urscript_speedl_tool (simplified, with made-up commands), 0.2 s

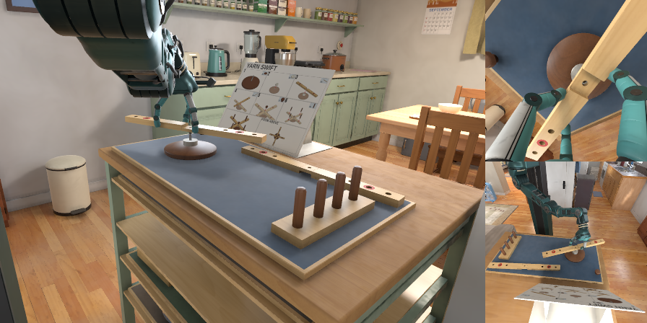R -174 234 994, 4 100 5, -43 7 -90, 93, tips 0 -8 153, 67 39 153, -67 39 152. Base. Camera 332, 1 34 94, 100 -4 0

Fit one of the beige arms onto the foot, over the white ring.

speedl(in_tool([0.003, 0.001, 0.014, 0.00, 0.00, 0.00]), a=5)
rq_move(121)
set_thumb([0.000, 0.000, 0.000])
set_index([0.000, 0.000, 0.000])
set_middle([0.000, 0.000, 0.000])
set_base([0.000, 0.000, 0.00])
